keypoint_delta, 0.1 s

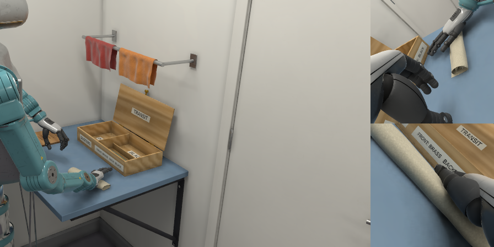R -296 915 1496, 12 91 39, 28 -41 87, 30, tips 55 104 75, 27 144 97, 5 154 102. L -516 788 1620, 14 99 -2, -98 14 16, 44, tips 15 -17 124, 21 -76 126, 4 -77 125. Base. Camera 1675, 3 36 93, 100 -9 0

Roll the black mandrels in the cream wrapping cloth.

R500502499499503495502499503t501500500i500500500m500499500 L500500500496501501505500500t500500500i500500500m500500500 B500500500
